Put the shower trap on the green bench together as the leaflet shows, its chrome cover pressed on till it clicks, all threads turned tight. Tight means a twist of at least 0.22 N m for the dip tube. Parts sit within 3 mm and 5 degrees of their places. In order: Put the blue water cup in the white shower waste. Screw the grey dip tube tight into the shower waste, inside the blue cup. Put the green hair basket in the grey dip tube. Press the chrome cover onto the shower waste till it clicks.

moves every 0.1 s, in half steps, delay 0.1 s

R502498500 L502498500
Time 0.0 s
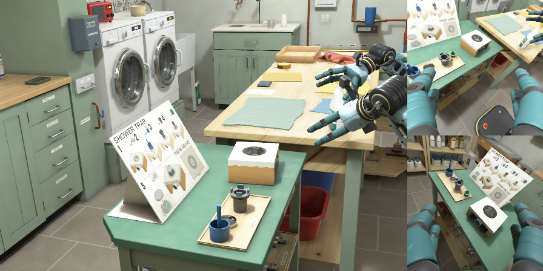C520 R603604631417545467450466579112t519434631i519566631m481566631r481434631e705623676 L578597524473554580587477545112t519566631i519434631m481434631r481566631e638625457

R502494500 L502494500
R502480500e498482500 L502480500e498480500
R504460500e500464500 L504460500e498462500
R504442502e498446500 L504442500e498444498
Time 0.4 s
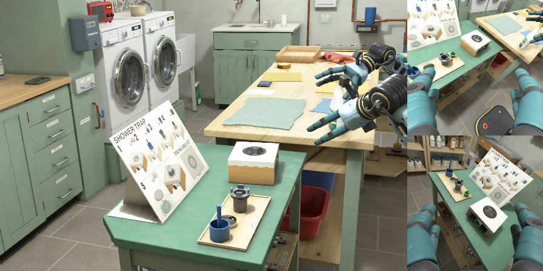C520 R603602631417545467449466579112t519434631i519566631m481566631r481434631e705623676 L578596524473554580587477545112t519566631i519434631m481434631r481566631e637624457

R504434502e496440500 L504432502e496436498
R502434502e496438500 L504432502e496436498
R502440500e500440500 L502438502e500440500
R502454500e506448499 L502454500e506450501
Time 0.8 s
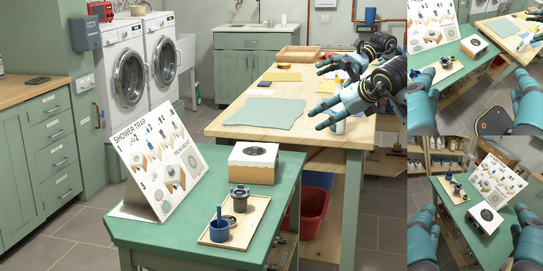C520 R603592631417545467449466579112t519434631i519566631m481566631r481434631e705614676 L578586524473554579587477545112t519566631i519434631m481434631r481566631e637615457

hold
hold
hold
hold
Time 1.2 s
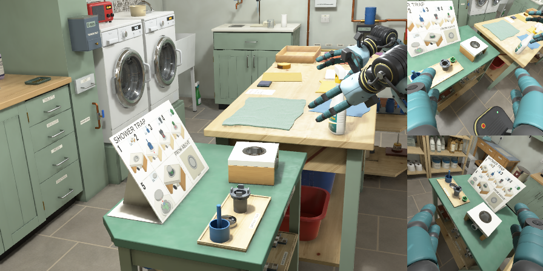C520 R603588631417545467450466579112t519434631i519566631m481566631r481434631e705608676 L578582524473554580587477545112t519566631i519434631m481434631r481566631e638609457

hold
B502503502
B505511508
B510523515
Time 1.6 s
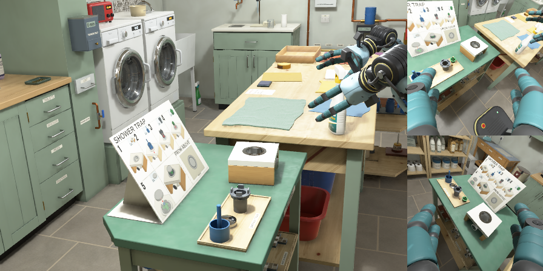C520 R603588630417545466449466579112t519434631i519566631m481566631r481434631e705608675 L578581523473554579586477545112t519566631i519434631m481434631r481566631e638609457

B515534522
B519543528
B522551533
B525557537
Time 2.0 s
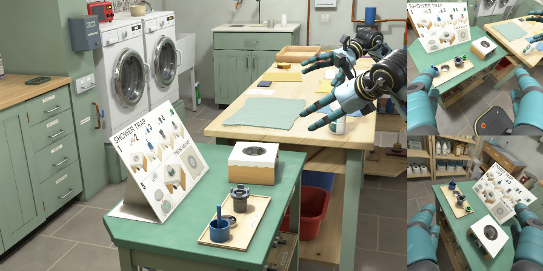C520 R585588613420545461444466576112t519434631i519566631m481566631r481434631e687608666 L567582504468555577583477551112t519566631i519434631m481434631r481566631e633609445

B526561540
B527563542
B527564541
B526562540
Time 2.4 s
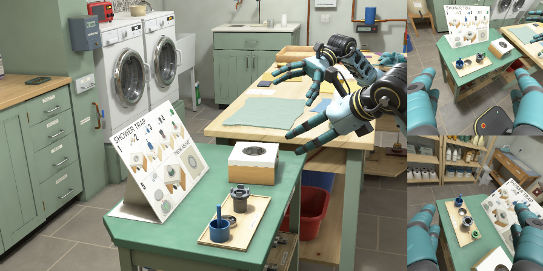C520 R558588581425545452436466569112t519434631i519566631m481566631r481434631e654608647 L553581471459554573577477560112t519566631i519434631m481434631r481566631e625609420

B524557537
B522551534
B519543529
B515534522
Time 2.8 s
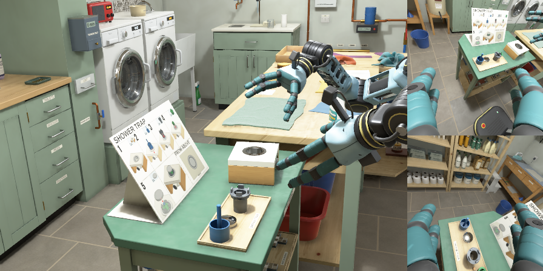C520 R537588549430545444429466561112t519434631i519566631m481566631r481434631e625608624 L544582439452554569570477568112t519566631i519434631m481434631r481566631e621609395

B510523515
B505512508
hold
hold
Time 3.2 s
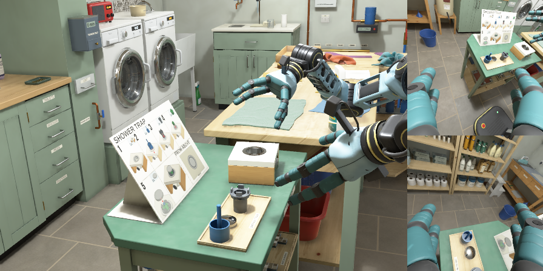C520 R531588536433545442426466559112t519434631i519566631m481566631r481434631e613608613 L541582427449554567567477570112t519566631i519434631m481434631r481566631e620609384

hold
hold
hold
hold
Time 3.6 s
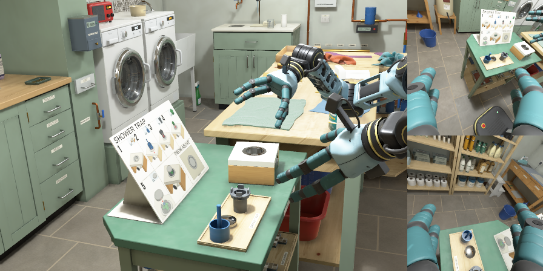C520 R531588538432545442427466559112t519434631i519566631m481566631r481434631e613608613 L542581428449554567567477570112t519566631i519434631m481434631r481566631e620609384

hold
hold
R503498503
hold
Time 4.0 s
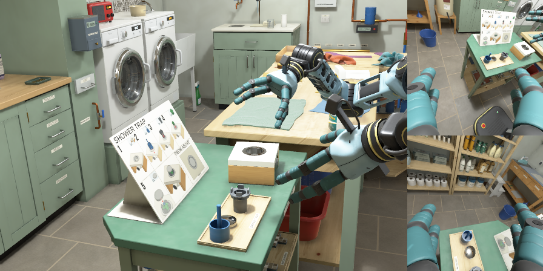C520 R531588537432545442427466559112t519434631i519566631m481566631r481434631e613608613 L542581428449554567567477570112t519566631i519434631m481434631r481566631e620609384

L502498500
hold
hold
E497500
E482501
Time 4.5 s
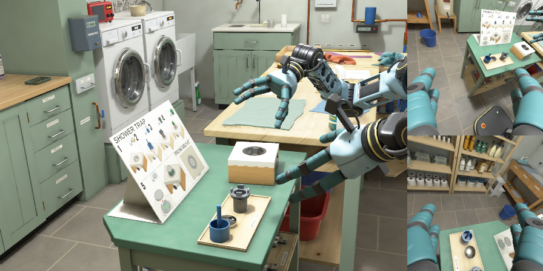C520 R531588537432545442427466559112t519434631i519566631m481566631r481434631e613608613 L542581428449554567567477570112t519566631i519434631m481434631r481566631e620609384

E454503
E419506
E387508
E364509
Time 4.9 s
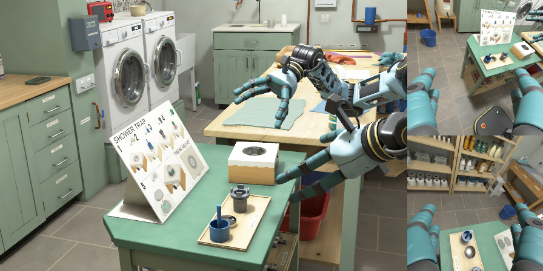C520 R531588537432545442427466559112t519434631i519566631m481566631r481434631e613608613 L542581428449554567567477570112t519566631i519434631m481434631r481566631e620609384

E353510
E356510
E373509
E402507
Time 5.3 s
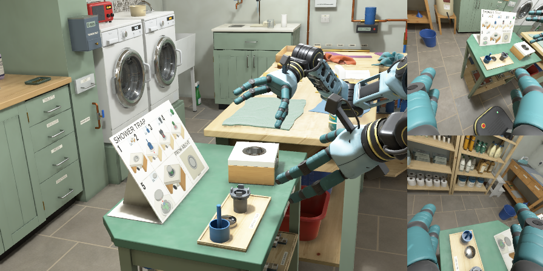C520 R531588537432545442427466559112t519434631i519566631m481566631r481434631e613608613 L542581428449554567567477570112t519566631i519434631m481434631r481566631e620609384

E439504
hold
hold
hold
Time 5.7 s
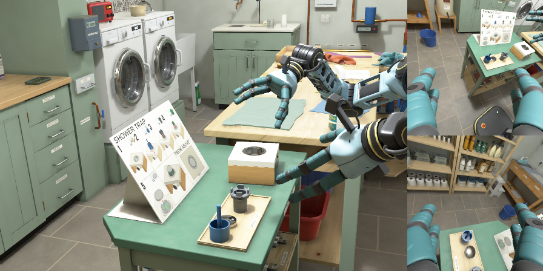C520 R531588537432545442427466559112t519434631i519566631m481566631r481434631e613608613 L542581428449554567567477570112t519566631i519434631m481434631r481566631e620609384

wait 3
R501500501
R493508502498504496500
R466530502491512486500
R428566500483524471500e466512469
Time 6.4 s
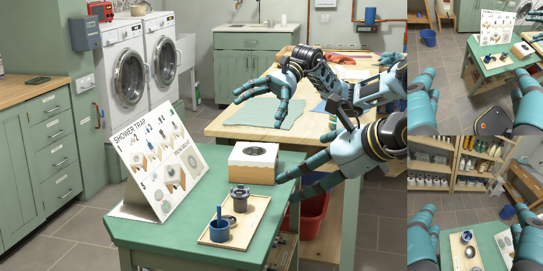C520 R530588537432545442427467559112t519434631i519566631m481566631r481434631e613608613 L542581428449554567567477570112t519566631i519434631m481434631r481566631e620609384

R388616493478538456500e448514456
R366664485480552444500e433512440
R364702478488560441500e425512428
R381718477498562445500e426508420
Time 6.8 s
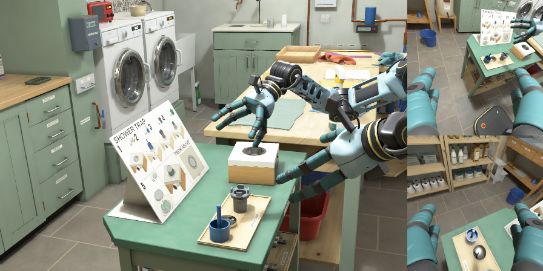C520 R513606536434555449435491575112t519434631i519566631m481566631r481434631e606610607 L542581428449555567567477570112t519566631i519434631m481434631r481566631e620609384

R410706481507556456500e434504424
R437668489514546469500e448500435
R463616496513532482500e463496454
R483564501509520492500
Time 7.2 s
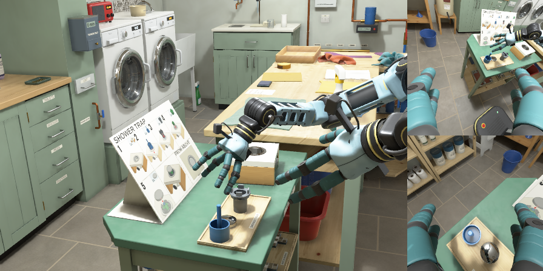C520 R499637533438572469458502591112t519434631i519566631m481566631r481434631e595611595 L542581428449554567567477570112t519566631i519434631m481434631r481566631e620609384

R495528503505510497500
hold
hold
hold
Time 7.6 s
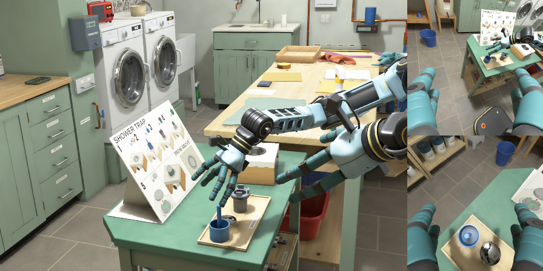C520 R497643534438574476463500593112t519434631i519566631m481566631r481434631e593610592 L542581428449554567567477570112t519566631i519434631m481434631r481566631e620609384

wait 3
R503496503
R504496504
hold
hold
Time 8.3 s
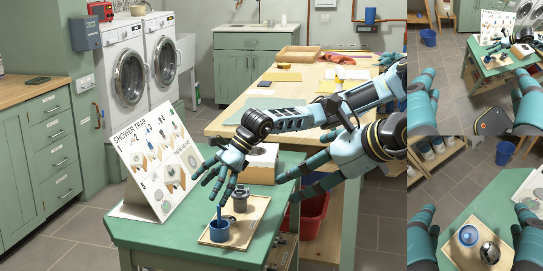C520 R497643534438574476463500593112t519434631i519566631m481566631r481434631e593610592 L542581428449554567567477570112t519566631i519434631m481434631r481566631e620609384

hold
hold
R518516489t500512500i500488500m500488500r500512500
R530534479
R531554477t500511500i500489500m500489500r500511500
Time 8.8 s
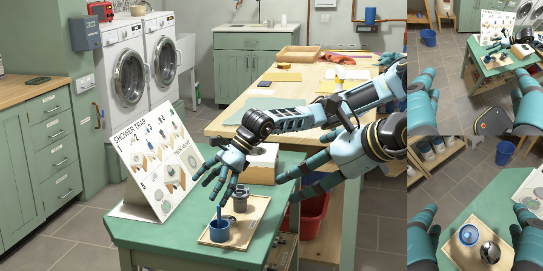C520 R498644533438575476463500593104t519440632i519561632m481561632r481439632e593610592 L542581428449554567567477570112t519566631i519434631m481434631r481566631e620609384

R522558485t500510499i500490499m500490499r500510499
R511546494t500511500i500489500m500489500r500511500
R506526500t500511500i500489500m500489500r500511500
Rt500512500i500489500m500489500r500512500
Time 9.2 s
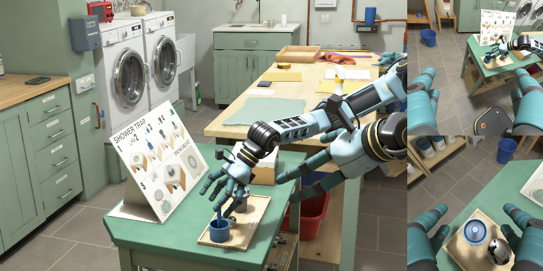C520 R501652531438574476464500593078t519454631i519548631m481548631r481452631e596614592 L542581428449554567567477570112t519566631i519434631m481434631r481566631e620609384

Rt500512500i500489500m500489500r500511500
Rt500512500i500489500m500489500r500511500
Rt500512500i500489500m500489500r500512500
Rt500512500i500488500m500488500r500512500
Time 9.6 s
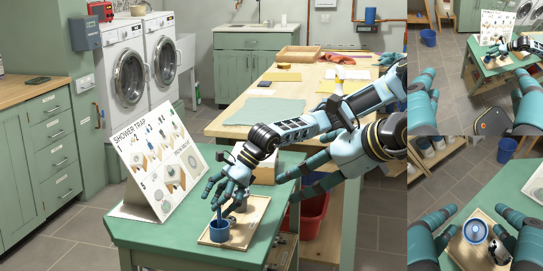C520 R501653531438574476463500593051t519468631i519535631m481535631r481465631e596614591 L542581428449554567567477570112t519566631i519434631m481434631r481566631e620609384

Rt500511500i500488500m500488500r500512500
R501500501t500511500i500487500m500487500r500513500
Rt500512500i500487500m500487500r500513500
R501502501t500506500i500488500m500488500r500512500
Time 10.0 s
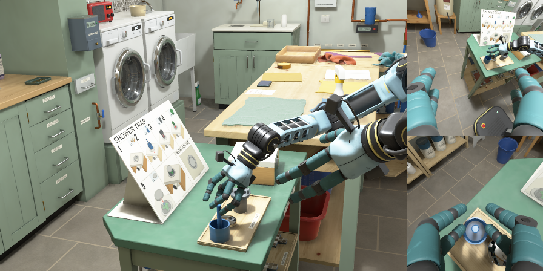C520 R501653531438574476463500593023t519482631i519522632m481522632r481479632e596614591 L542581428449554567567477570112t519566631i519434631m481434631r481566631e620609384

Rt500505500i500494500m500494500r500506500
Rt500502499i500497499m500497499r500503499
Rt500506498i500493497m500493497r500507497
Rt500501500i500498500m500497500r500502500
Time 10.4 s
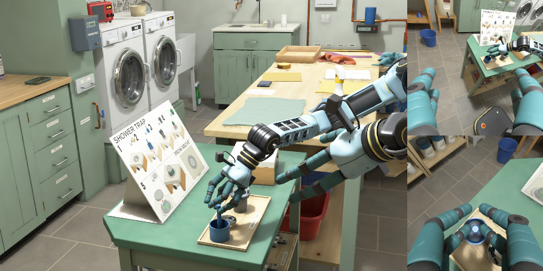C520 R501653531438574476463500593008t519489631i519513631m481514631r481487631e596615591 L542581428449554567567477570112t519566631i519434631m481434631r481566631e620609384

Rr500502500
Ri500501501m500498500r500502500
R503490503m500497499
R503468505r500503499
R506438514500502500500
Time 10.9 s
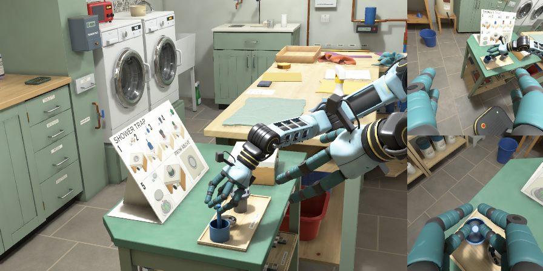C520 R501653531438574476463500593006t519489631i519511631m481513632r481487632e596614591 L542581428449554567567477570112t519566631i519434631m481434631r481566631e620609384

R515410537500508500500m500496499r500504499
R522392563500512500500
R532388585500516500500
R535394601500520500500r500505499
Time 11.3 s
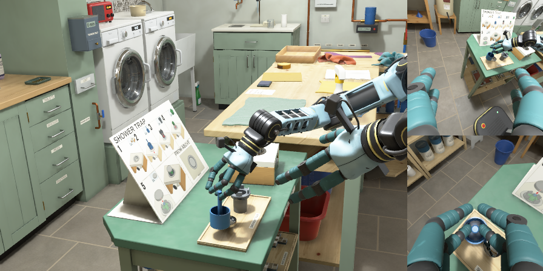C520 R503642535437574478466500594006t519489631i519511631m481512632r481487632e596611596 L542581428449554567567477570112t519566631i519434631m481434631r481566631e620609384

R540412617500522500500m500495498r500505498
R545436629500526500500
R549462640500528500500r500505498
R552480646500528497500e580478569
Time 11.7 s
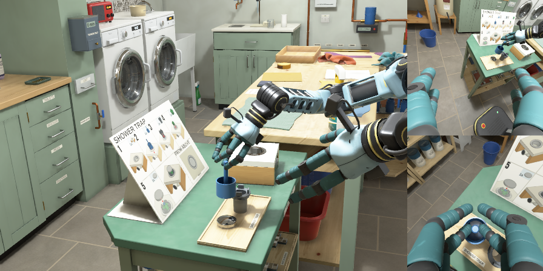C520 R508627551435574484477500597006t519489631i519511631m481512632r481488632e602605607 L542581428449554567567477570112t519566631i519434631m481434631r481566631e620609384

R552492649500530497500m500495498r500506498e587476565
R552498649501530499500
R552498649500530500500m500494498
R552498649500530500500m500494497r500506497
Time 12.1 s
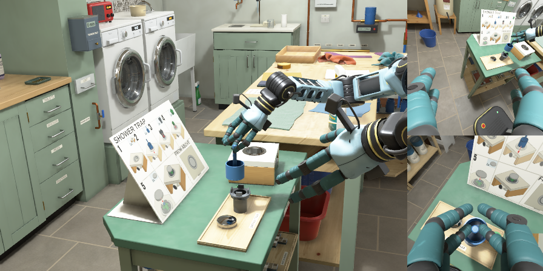C520 R516625574433574494492500600006t519489631i519511631m481512632r481488632e615601617 L542581428449554567568477570112t519566631i519434631m481434631r481566631e620609384

R552498649500530500500
R552498649501530499500r500507497
R551498647501530499500
R551498647501530499500
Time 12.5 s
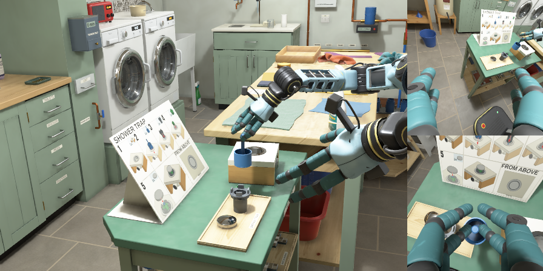C520 R523625597433574505508501600006t519489631i519511631m481512631r481488631e630593625 L542581428449554567568477570112t519566631i519434631m481434631r481566631e620609384

R551498647501528499500m500493498
R550500645501528499500
R549502638500526500500
R545506624501524501500r500508498
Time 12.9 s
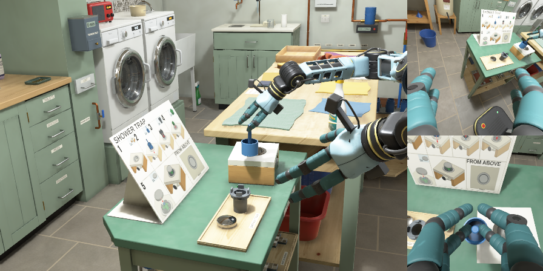C520 R531625620435575515523500597006t519489631i519511631m481512631r481488631e641581628 L542581428449554567567477570112t519566631i519434631m481434631r481566631e620609384

R537512600501520501500
R528516574503514500500m500492497r500508497
R518512546501510499500
hold
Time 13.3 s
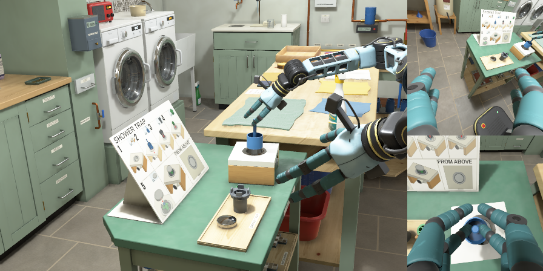C520 R537627638437574522533500594006t519489631i519511631m481512631r481488632e647573629 L542581428449554567567477570112t519566631i519434631m481434631r481566631e620609384

Rr500508497
hold
Rm500491497
hold
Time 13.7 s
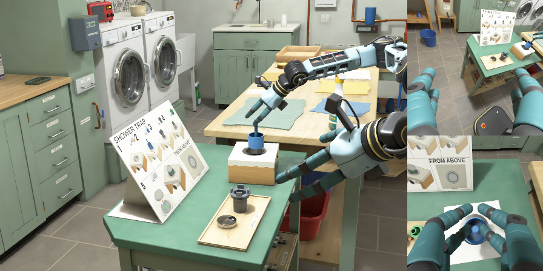C520 R538628640438575524536500593006t519489631i519511631m481512631r481488631e647573629 L542581428449554567567477570112t519566631i519434631m481434631r481566631e620609384

hold
hold
R500500497r500509496
R501500496m500491496
hold
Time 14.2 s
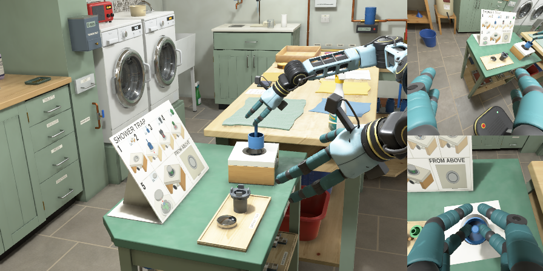C520 R538628640438575524536500593006t519489631i519511631m481512632r481488631e647573629 L542581428449554567567477570112t519566631i519434631m481434631r481566631e620609384

Rm500490496
hold
hold
R496510502r500510496
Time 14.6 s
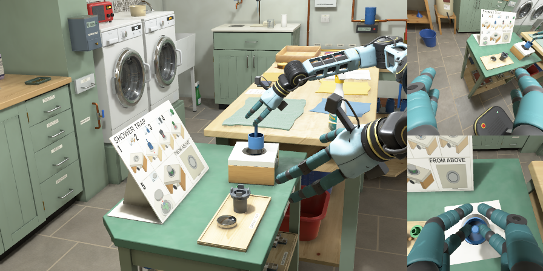C520 R538628640438575524536500593006t519489631i519511631m481512631r481488631e647573629 L542581428449554567567477570112t519566631i519434631m481434631r481566631e620609384

R490522505499500501500
R490534505m500490496
R495542503
R499556501
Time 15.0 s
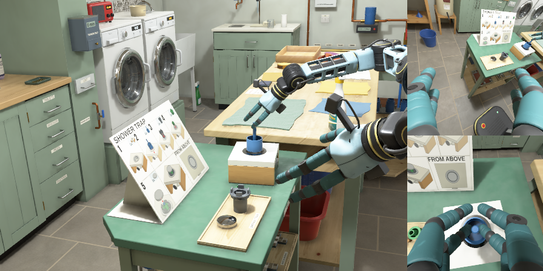C520 R536632641438575524536500593006t519489631i519511631m481512631r481488631e646575629 L542581428449554567567477570112t519566631i519434631m481434631r481566631e620609384

R501570499
R503582500
R503584500m500489496
R503572500r500511496
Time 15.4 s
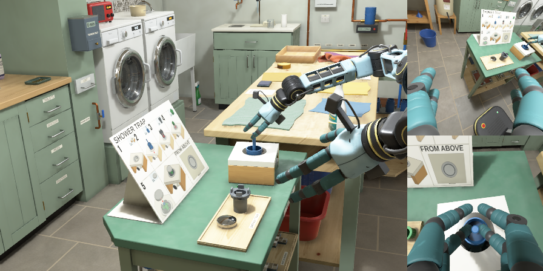C520 R536643641438574523536501593006t519489631i519511631m481512631r481488631e644580629 L542581428449554567567477570112t519566631i519434631m481434631r481566631e620609384

R504556498
R503534497
Rr500511495
Rm500489495
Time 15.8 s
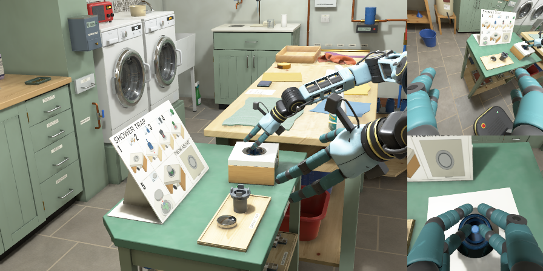C520 R536651641438575523536501593006t519489631i519511631m481512631r481488631e643584628 L542581428449554567567477570112t519566631i519434631m481434631r481566631e620609384

hold
Rr500511495
hold
Rt500494500i500506500m500495496r500506496
Rt500492500i500507500m500498496r500503496
Rm500499497r500502497
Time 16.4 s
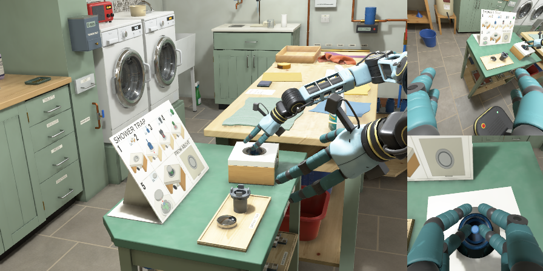C520 R536652641438575524536500593011t519487631i519513631m481512630r481488630e643585628 L542581428449554567567477570112t519566631i519434631m481434631r481566631e620609384

Rm500500498r500500498
Rm500500499r500499499
Rm500501500r500498500
Rm500502500r500498500
Rm500503501r500497501
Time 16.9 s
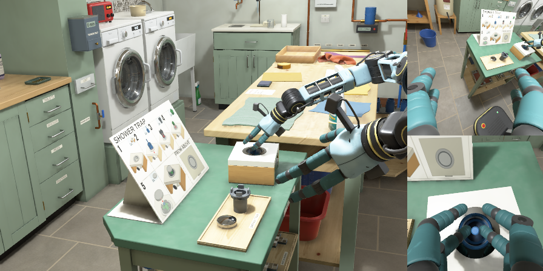C520 R536652641438574524536500593021t519481631i519518631m481514629r481486629e643585628 L542581428449554567567477570112t519566631i519434631m481434631r481566631e620609384

Rm500504502r500496502
hold
Rm500503502
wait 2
R503470500t500488500i500512500m500512500r500487501
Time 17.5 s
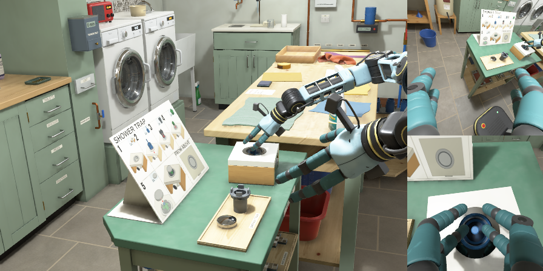C520 R536652641438574524536500593021t519481631i519518631m481519631r481482631e643585628 L542581428449554567567477570112t519566631i519434631m481434631r481566631e620609384

R501444496500498497500t500476500i500524500m500523500r500476501
R497428476501490493500t500478500i500523500m500523500r500477500
R492434452502480483500
R483458426503470476500
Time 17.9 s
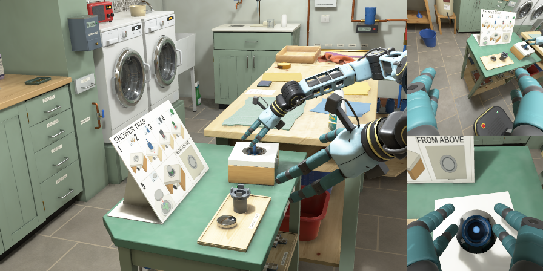C520 R536645639439576522534500594062t519460632i519538632m481538632r481462632e643582628 L542581428449554567567477570112t519566631i519434631m481434631r481566631e620609384

R479484409503464470500
R477504399502460467500r500498500
R476512395504458466500
R477514394504458466500
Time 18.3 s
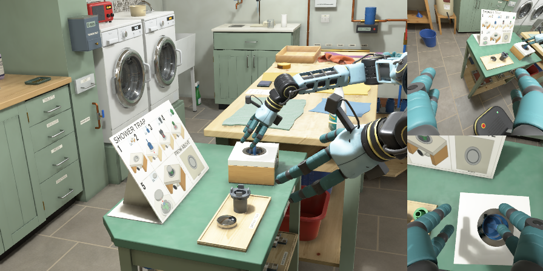C520 R533642626448584513515494599069t519457631i519542631m481543631r481458631e638587628 L542581428449554567567477570112t519566631i519434631m481434631r481566631e620609384

R477514394504458466500
R477514394504458466500
R476514392504458466500
R476514392504458466500
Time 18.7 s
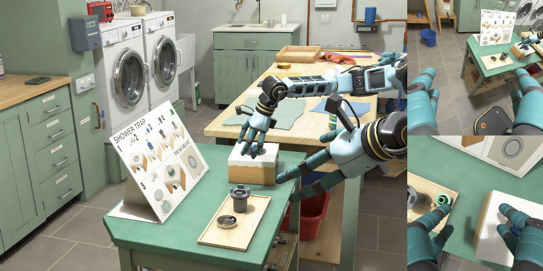C520 R529645609462592505491491599069t519457631i519543631m481543631r481457631e627596624 L542581428449555567567477570112t519566631i519434631m481434631r481566631e620609384

R476516392504458466500
R476518389504460466500 L503500500
R475520387502460467500
R474522382504462469500
